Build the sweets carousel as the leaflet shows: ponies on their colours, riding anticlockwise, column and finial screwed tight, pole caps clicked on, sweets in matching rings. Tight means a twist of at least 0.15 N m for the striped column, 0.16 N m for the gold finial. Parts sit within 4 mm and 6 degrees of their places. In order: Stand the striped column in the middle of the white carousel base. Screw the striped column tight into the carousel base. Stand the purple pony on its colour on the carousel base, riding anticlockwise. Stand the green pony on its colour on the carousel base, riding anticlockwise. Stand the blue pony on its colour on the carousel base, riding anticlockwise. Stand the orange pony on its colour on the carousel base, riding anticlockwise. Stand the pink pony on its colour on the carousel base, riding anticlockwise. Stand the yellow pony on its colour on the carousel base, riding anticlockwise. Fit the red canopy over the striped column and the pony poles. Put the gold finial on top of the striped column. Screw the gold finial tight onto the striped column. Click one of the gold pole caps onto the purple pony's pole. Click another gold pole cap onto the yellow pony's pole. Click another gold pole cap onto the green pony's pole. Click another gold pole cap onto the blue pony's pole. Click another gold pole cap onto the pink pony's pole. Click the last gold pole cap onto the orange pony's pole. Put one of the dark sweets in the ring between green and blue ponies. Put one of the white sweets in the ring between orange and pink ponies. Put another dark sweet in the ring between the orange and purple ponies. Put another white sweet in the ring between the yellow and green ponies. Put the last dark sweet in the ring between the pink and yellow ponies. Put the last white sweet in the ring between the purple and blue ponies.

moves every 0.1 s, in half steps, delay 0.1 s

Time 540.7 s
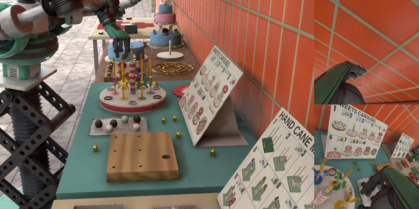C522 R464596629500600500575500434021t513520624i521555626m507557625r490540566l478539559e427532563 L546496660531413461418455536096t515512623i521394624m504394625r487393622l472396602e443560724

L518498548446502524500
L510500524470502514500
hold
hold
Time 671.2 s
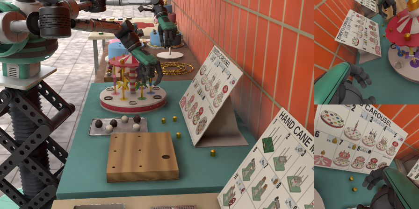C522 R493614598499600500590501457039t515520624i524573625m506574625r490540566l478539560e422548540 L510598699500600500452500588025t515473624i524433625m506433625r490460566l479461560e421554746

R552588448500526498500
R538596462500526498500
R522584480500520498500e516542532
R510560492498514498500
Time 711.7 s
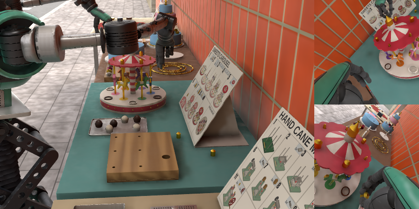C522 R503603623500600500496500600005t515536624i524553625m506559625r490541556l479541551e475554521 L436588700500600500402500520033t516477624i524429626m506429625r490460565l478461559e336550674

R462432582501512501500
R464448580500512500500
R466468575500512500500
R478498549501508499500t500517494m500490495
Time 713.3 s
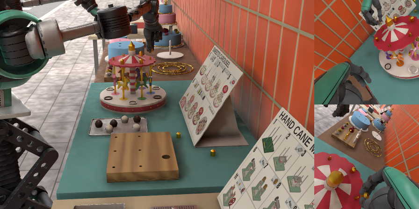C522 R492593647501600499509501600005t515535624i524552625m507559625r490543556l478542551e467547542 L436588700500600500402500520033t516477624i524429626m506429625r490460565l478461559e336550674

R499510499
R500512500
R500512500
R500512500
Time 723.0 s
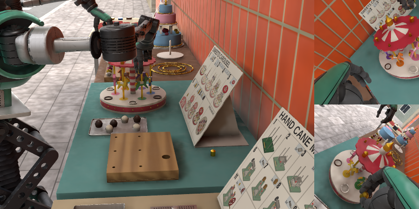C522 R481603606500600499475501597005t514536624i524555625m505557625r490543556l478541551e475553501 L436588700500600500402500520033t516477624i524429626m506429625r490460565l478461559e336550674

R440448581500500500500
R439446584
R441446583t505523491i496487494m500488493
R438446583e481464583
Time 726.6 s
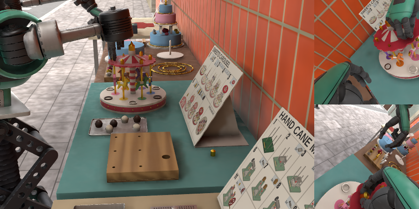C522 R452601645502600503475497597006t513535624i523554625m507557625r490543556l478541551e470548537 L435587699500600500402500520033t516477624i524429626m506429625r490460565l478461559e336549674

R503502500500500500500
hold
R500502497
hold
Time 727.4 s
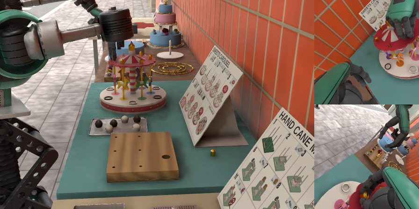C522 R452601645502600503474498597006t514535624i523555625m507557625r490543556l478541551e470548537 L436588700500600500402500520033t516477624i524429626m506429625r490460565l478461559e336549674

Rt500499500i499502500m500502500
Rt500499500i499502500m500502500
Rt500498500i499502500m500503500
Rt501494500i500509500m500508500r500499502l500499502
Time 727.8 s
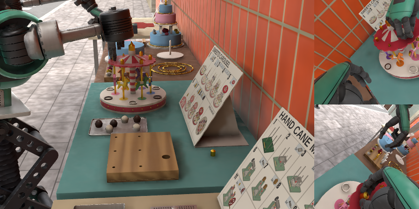C522 R452601645502600503474498597011t513532624i523557625m507559625r490543556l478541551e470548537 L436588700500600500402500520033t516477624i524429626m506429625r490460565l478461559e336549674

Rt501487500i500516500m500514500r500497503l500499504
Rt502482500i501517500m500513500r500498506l500499503
Rt502483499i501510500m500508500r500499504l501499505
Rt502488499i501503500
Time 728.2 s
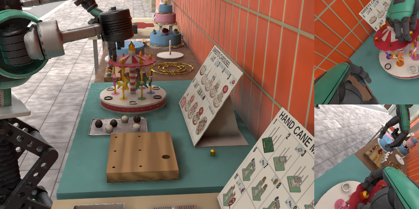C522 R452601645502600502475498597039t515519624i523573625m507573625r490540560l478540555e470549537 L436588700500600500402500520033t516477624i524429626m506429625r490460565l478461559e336549674

Rt501495499r500500502l501499504
R500498500t500504501r500500502l500500502
R499496499t499507501r500500502
R499490499t499507501r500500502l500500501
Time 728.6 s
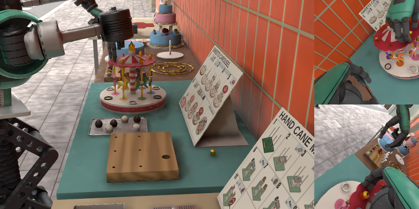C522 R452601645502600502475498597045t516514624i524574625m507574625r490540563l479539559e470549537 L436588700500600500402500520033t516477624i524429626m506429625r490460565l478461559e336549674

R500472500r500500502
R503450497499502501500r500500502
R509422489499510501500t500501500
R520414472500518500500e500450472
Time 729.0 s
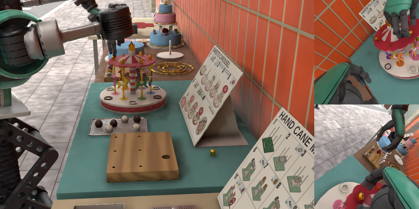C522 R452595644501600502476499597040t515519624i524574625m507574625r490540566l479539560e470547537 L436588700500600500402500520033t516477624i524429626m506429625r490460565l478461559e336549674

R539432445500522500500e509454441
R556466420500524500500
R568498406499526501500
R572512405499526501500
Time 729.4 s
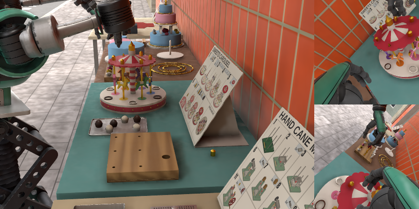C522 R461583633502600502491498600040t515520624i524574625m507574625r490540566l479539560e471539526 L435588700500600500402500520033t516477624i524429626m506429625r490460565l478461559e336549674

R572520405497524500500e508508405
R571520406497524500500e501506407
R569518405499524501500e496508409
R569522405499524501500
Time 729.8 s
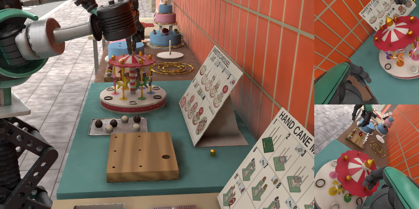C522 R474587616502600501506499600040t515520624i524574625m507574625r490540566l479539560e473541507 L436588700500600500402500520033t516477624i524429626m506429625r490460565l478461559e336549674

R572520405499524499500
R571520406499524499500
R571520406499524501500
R571520406499524501500
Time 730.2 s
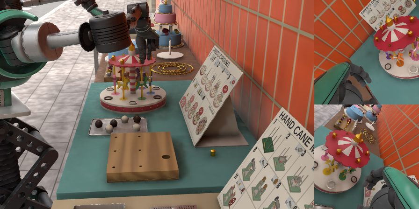C522 R488591597502600501523499597040t515520624i524574625m507574625r490540566l479539560e471545489 L436588700500600500402500520033t516477624i524429626m506429625r490460565l478461559e336549674

R571520406499526501500e474518433
R571520406499526499500e473516437
R571520406499524499500e471516444
R569522405499524501500e472520449
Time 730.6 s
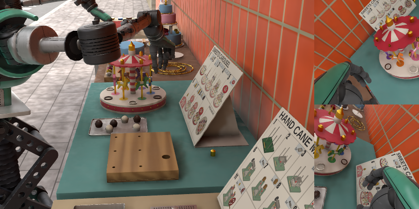C522 R504595576502600500542499591040t515520624i524574625m507574625r490540566l479539560e466549475 L436588700500600500402500520033t516477624i524429626m506429625r490460565l478461559e336549674

R571518406499524501500e471518456
R571520406500524500500e474518461
R572520405500524500500e475514466
R571520403500526500500
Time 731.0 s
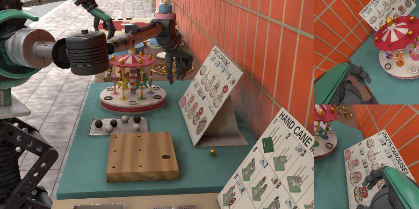C522 R518600557501600500556499583040t515520624i524574625m507574625r490540566l479539560e460553466 L436588700500600500402500520033t516477624i524429626m506429625r490460565l478461559e336549674

R569518405500526500500
R571520406499526499500
R571520406497524500500
R569526408499524501500
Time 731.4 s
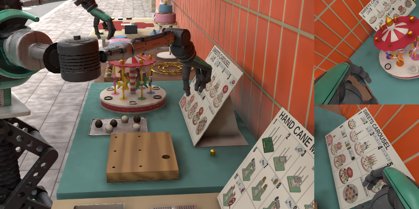C522 R530603540501600500569500573040t515520624i524574625m507574625r490540566l479539560e456556461 L436588700500600500402500520033t516477624i524429626m506429625r490460565l478461559e336549674

R565540412500524500500
R556560423500526500500
R540584447499526499500
R523604469499524499500
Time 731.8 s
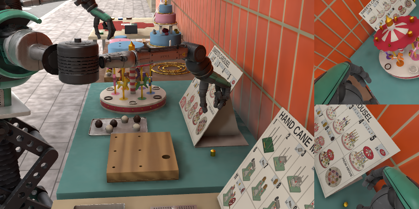C522 R545613521499600499581501558040t515520624i524574625m507574625r490540566l479539560e455557460 L436588700500600500402500520033t516477624i524429626m506429625r490460565l478461559e336549674

R510614487499524499500
R503606497500522500500e517508517
R500580503501516499500
R500550503500510497500
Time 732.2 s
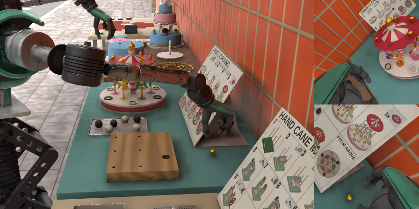C522 R547632518499600499589501546040t515520624i524574625m507574625r490540566l479539560e458560463 L436588700500600500402500520033t516477624i524429626m506429625r490460565l478461559e336549674

R499524501
R497508500500502500500
hold
hold
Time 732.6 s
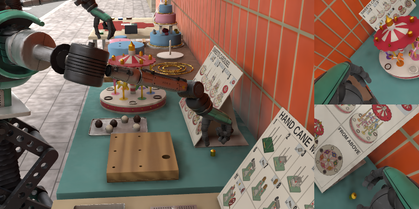C522 R547639518500600499591501542040t515520624i524574625m507574625r490540566l479539560e459560464 L436588700500600500402500520033t516477624i524429626m506429625r490460565l478461559e336549674

R497510508m500499500
R494524514t500504500i500496500m500495500
R494538514
R494542508t500504500i500496500m500495500
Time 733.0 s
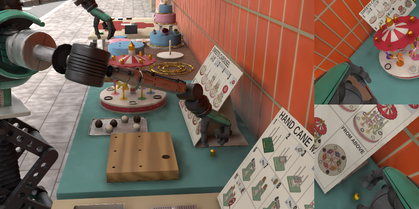C522 R546642520500600499591501542036t515521624i524572625m507572625r490540566l479539560e460560465 L436588700500600500402500520033t516477624i524429626m506429625r490460565l478461559e336549674

R499536504t500504500i500496500m500495500
R499526501t500504500i500496500m500495500
R500512500t500504500i500496500m500495500
Rt500504500i500496500m500495500
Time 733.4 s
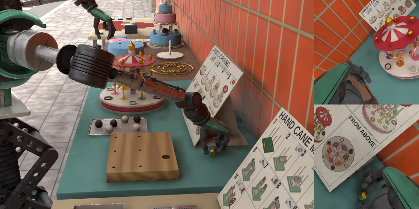C522 R545649520500600499591501542026t515526624i524567625m507565625r490540566l479539560e461562467 L436588700500600500402500520033t516477624i524429626m506429625r490460565l478461559e336549674

Rt500504500i500496500m500495500
Rt500504500i500496500m500495500
Rt500504500i500496500m500495500
Rt499504500i500496500m500495500
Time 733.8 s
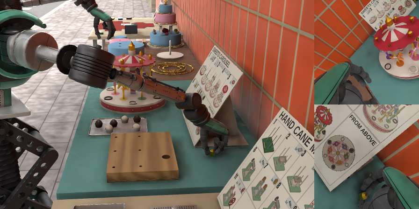C522 R545649521500600499591501542016t516530624i524563625m507560625r490540566l479539560e461562467 L436588700500600500402500520033t516477624i524429626m506429625r490460565l478461559e336549674

Rt499504500i500495500m500495500
Rt499500500i500495500m500499500
Ri500495500
Ri500495500
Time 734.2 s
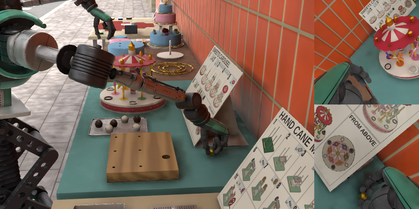C522 R545649521500600499591501542011t515532625i524558625m507557626r490540566l479539560e461562467 L436588700500600500402500520033t516477624i524429626m506429625r490460565l478461559e336549674

Rt500504499i499500500m499498499
Rt501514496i498496498m499493497r500500499l500500499
Rt503523492i498492496m499489495r500500497l500500497
Rt503523492i498489496m499489495l501500497
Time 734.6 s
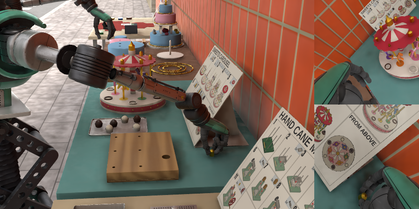C522 R545649521500600499591501542009t515532624i524556626m506556625r490540566l479539559e461562467 L436588700500600500402500520033t516477624i524429626m506429625r490460565l478461559e336549674

R500496500t502518494i498491497m500491496r500500497
R500476500r500500497l501501498
R500450500i498491496l501500498
R500418500500496500500r500500497l500500498
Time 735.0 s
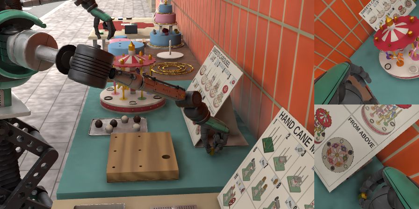C522 R545646521500600499591500542007t515534624i524556626m507556626r490540562l479540556e461562467 L436588700500600500402500520033t516477624i524429626m506429625r490460565l478461559e336550674

R497396500500494500500r500500497l500500498
R499382501500492500500t502519493m499490495l500500498
R497380503500492500500t502521492i497490496m499489494r500501497l500501498
R493382513500490500500t502524491i497489495m498488494l500501498
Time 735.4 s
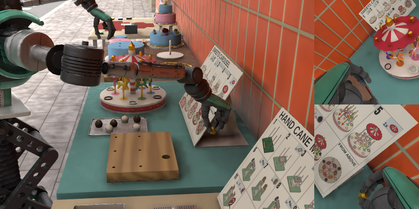C522 R545626521501600499589500546007t515534624i524556625m507556625r491540559l479540553e457559462 L436588700500600500402500520033t516477624i524429626m506429625r490460565l478461559e336549674

R483388525500490503500t502525490i497488495
R470404549500492503500r499501499l500501499
R458424572499492501500m500488494l500501499e510482507
R448448590500492500500e515482516
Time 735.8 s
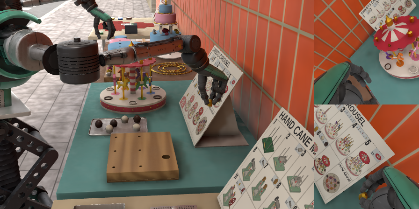C522 R541605527500600499586500551006t514535624i523556625m505555625r490541557l478541551e456557460 L436588700500600500402500520033t516477624i524429626m506429625r490460565l478461559e336549674

R444464597500492500500t503523491r500502499e520482520
R439476601499492501500e522484529
R441474602499492501500e525482534
R442474601501492501500e528482537
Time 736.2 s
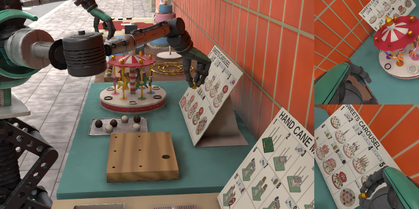C522 R531598544500600499584500555006t515534624i524556625m505555625r490543556l478542551e459553464 L436588700500600500402500520033t516477624i524429626m506429625r490460565l478461559e336549674

R441474600501490501500e526480544
R439474601500490500500e528476548
R439474601500492500500t502517494i498491496m500491495e528470554
R441474600500492500500t501516495
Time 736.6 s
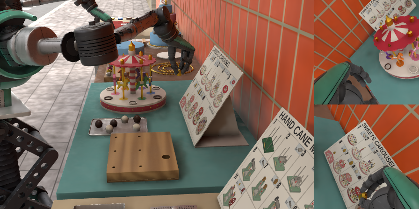C522 R520593565500600499580501560006t515534624i524556625m505555625r490543556l478542551e464549473 L436588700500600500402500520033t516477624i524429626m506429625r490460565l478461559e336550674

R441474600501492501500t502519493i498489496m500490495
R441474600500492500500t501517495i498491497m500491496
R441474602500492500500t501517494m500492496
R442474601500492500500e516470582
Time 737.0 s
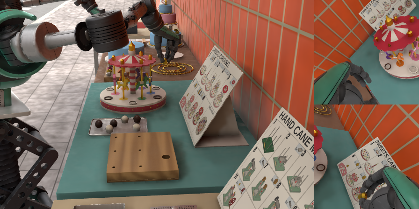C522 R506587587500600499576501565007t515534624i524556625m506555625r490543556l478542551e470544486 L436588700500600500402500520033t516477624i524429626m506429625r490460565l478461559e336549674

R439474601501492501500e510468582
R441474600501492499500e506472586
R439472601501490499500e500472589
R439476598500490500500
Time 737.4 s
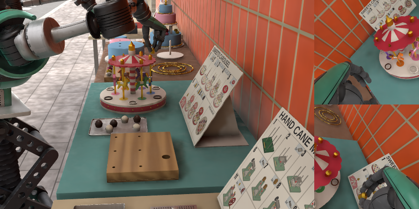C522 R494582608500600499573501569007t515534624i523556625m506556625r490543556l478542551e472538503 L436588700500600500402500520033t516477624i524429626m506429625r490460565l478461559e336549674

R441472600501492501500
R441474600501492501500
R441474600501492499500
R441474600501492499500t502519493i498490496m499490495e469484594
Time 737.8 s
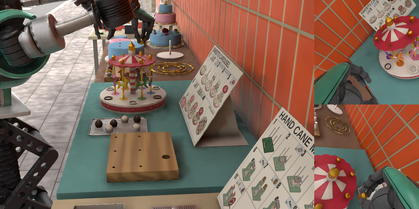C522 R482577628499600499568501573007t515534624i523556625m506556625r490543556l478542551e470534522 L436588700500600500402500520033t516477624i524429626m506429625r490460565l478461559e336549674

R441474600501492499500t502522492i498488495m499489494e461484597
R439474601501492499500t502524491i498487495m499488494e453490596
R441478600501492499500e446496597
R444504594503492500500m500488494e449510588
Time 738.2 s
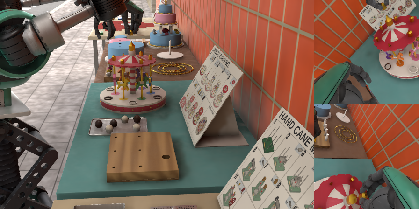C522 R470572648500600499564501577006t514534624i524555625m505555625r490543556l478542551e463532542 L436588700500600500402500520033t516477624i524429626m506429625r490460565l478461559e336549674

R451534584503492500500e455524574
R468572556501492499500e478538546
R486594525501492499500e501542521
R500584506e511532503
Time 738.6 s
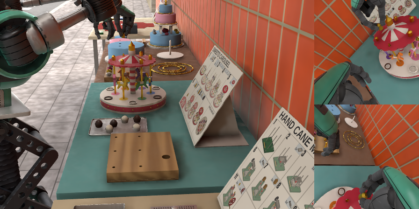C522 R461581663500600499560501580006t514534624i525555625m505555625r490543556l478542551e454536557 L435588700500600500402500520033t516477624i524429626m506429625r490460565l478461559e336550674

R501560499501496501500t502521492i497490496m501489495
R501526499t502516495i497492497m501491496
Rt502516494
hold
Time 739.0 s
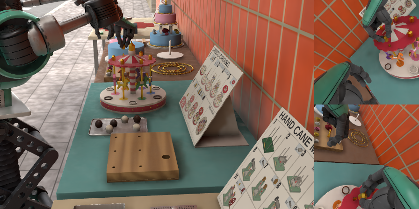C522 R461592663499600499557501582007t514534624i524556625m507556626r490543556l478542551e456541557 L436588700500600500402500520033t516477624i524429626m506429625r490460565l478461559e336550674

Ri498491496m499491495
hold
R501502499
R500506500
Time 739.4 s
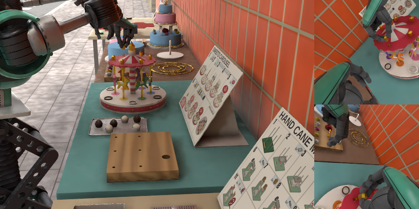C522 R461592663500600499558501582007t514533624i524555625m506555625r490543556l478542551e456541557 L436588700500600500402500520033t516477624i524429626m506429625r490460565l478461559e336550674

R500510500
R500512500499500499500
R500512500
R500512500
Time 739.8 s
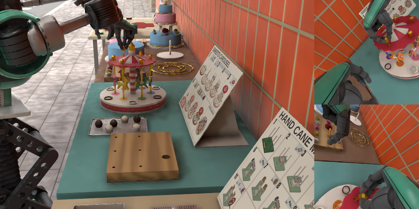C522 R462594663500600499558501582007t514533624i524555625m506555625r490543556l478542551e456542557 L436588700500600500402500520033t516477624i524429626m506429625r490460565l478461559e336550674

R500512500
R500512500
R500512500
R500510500
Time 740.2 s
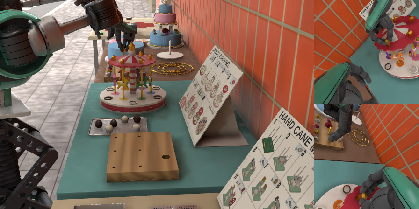C522 R462596663500600499558501582007t514533624i524555625m506555625r490543556l478542551e456543558 L436588700500600500402500520033t516477624i524429626m506429625r490460565l478461559e336550674

R499510499
R500510497
R501512499
R501512499
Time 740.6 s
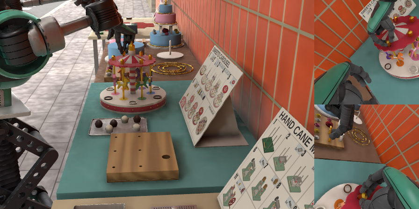C522 R462599663500600499557501582007t514533624i524555625m506555625r490543556l478542551e456544558 L436588700500600500402500520033t516477624i524429626m506429625r490460565l478461559e336550674

R500512500
R500512500
R500516500t503520493i498491496m499490495
R499520499t504523492i497490496m499489495
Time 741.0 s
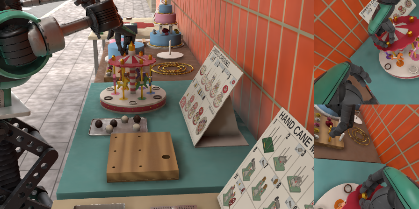C522 R462600663500600499558500582007t514533624i524555625m506555625r490543556l478542551e456545558 L435588700500600500402500520033t516477624i524429626m506429625r490460565l478461559e336550674

R500522500t504525490i497489495m499488494
R501524499
R501500501
Rt504524491
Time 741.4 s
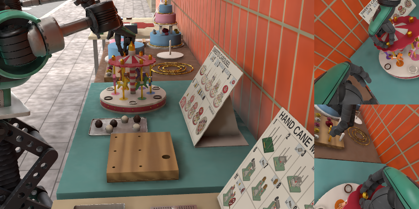C522 R462601663500600500558500582006t515534624i523555624m506555624r490543556l478542551e457545558 L435587699500600500402500520033t516477624i524429626m506429625r490460565l478461559e336550674

R501500501500500500500
hold
hold
hold
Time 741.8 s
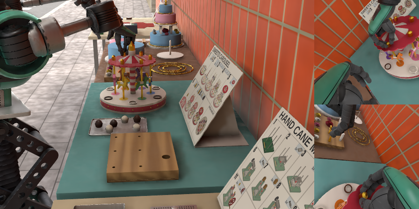C522 R462601663500600499558500582006t515534624i523556625m506555625r490543556l478542551e457545558 L436588700500600500402500520033t516477624i524429626m506429625r490460565l478461559e336550674

Rt501512496i499493498m500494497
R501500499t500499500i500499500m500499500
Ri500501500m500501500
Rt500499500i499502500m500502500
Rt500499500i500503500m500503500
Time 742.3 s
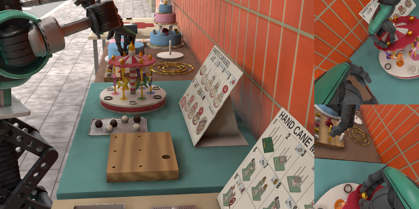C522 R462600663500600499558500582010t515532624i524557625m506556625r490543556l478542551e457545558 L435588700500600500402500520033t516477624i524429626m506429625r490460565l478461559e336550674

Rt500498500i500503500m500503500
Rt500492500i500509500m500512500r500498504l500499503
Rt500487500i500514500m500516500
Rt500489500i500513500r500498507l501498506
